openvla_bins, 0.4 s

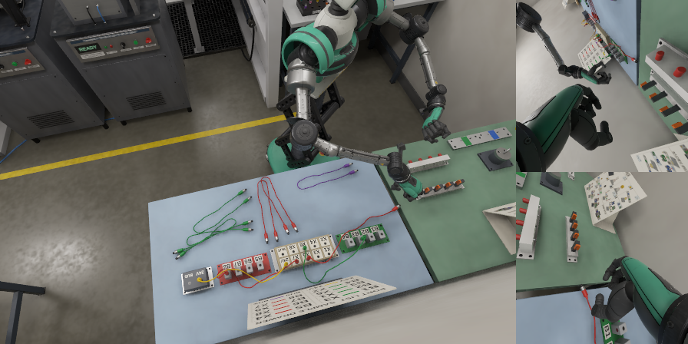R 585 84 1113, 4 49 87, 93 30 -21, 17, tips 17 25 106, 17 69 108, 6 44 74, -10 40 66, -21 39 60. L 760 -128 1138, 43 86 -28, 90 -39 17, 15, tips 17 -26 106, 18 -67 107, 6 -43 74, -10 -40 66, -21 -39 60. Base. Camera 2021, -3 -47 -88

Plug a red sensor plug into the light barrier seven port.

117 171 145 187 190 167 46 128 128 128 128 128 128 128 128 128 128 128 128 128 128 128 128 128 128 128 128 128 40 128 128 128 128 128 128 128 128 128 128 128 128 128 128 128 128 128 128
